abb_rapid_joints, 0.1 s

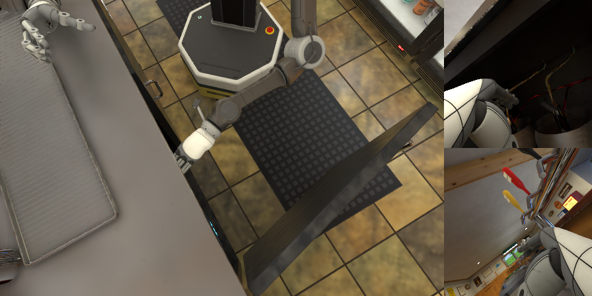R joints 55 76 -48 104 -110 -13 -90, 657 -165 1022, 21 98 3, 89 -20 42, 104, tips 9 -10 133, 25 112 135, 7 113 135, -11 113 131. L joints 40 27 -44 79 -15 -20 78, 822 59 692, 57 -44 -69, -73 11 -67, 104, tips 9 10 133, 25 -112 135, 6 -113 135, -11 -113 131. Torso joints 472. Camera 952 297 1511, -26 -13 -96, -27 96 -6
T_ROB_R: MoveAbsJ [54.7,76.0,-47.7,103.9,-110.4,-12.7,-89.6], vmax, fine, tool0;
T_ROB_R: g_MoveTo 103.7;
T_ROB_R: Set_thumb [8.8,-9.9,133.1];
T_ROB_R: Set_index [24.9,112.2,134.9];
T_ROB_R: Set_middle [6.5,112.7,135.4];
T_ROB_R: Set_ring [-11.4,113.1,131.4];
T_ROB_L: MoveAbsJ [40.3,27.0,-44.1,78.6,-15.3,-19.7,78.1], vmax, fine, tool0;
T_ROB_L: g_MoveTo 103.7;
T_ROB_L: Set_thumb [8.8,9.9,133.1];
T_ROB_L: Set_index [24.9,-112.5,134.8];
T_ROB_L: Set_middle [6.5,-112.6,135.3];
T_ROB_L: Set_ring [-11.4,-113.2,131.3];
Set_torso [472.3];

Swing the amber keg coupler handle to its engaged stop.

T_ROB_R: MoveAbsJ [54.7,76.0,-47.8,103.9,-110.4,-12.7,-89.5], vmax, fine, tool0;
T_ROB_L: MoveAbsJ [45.8,20.5,-43.7,64.8,-17.8,-8.9,73.0], vmax, fine, tool0;
T_ROB_L: Set_middle [6.5,-112.5,135.3];
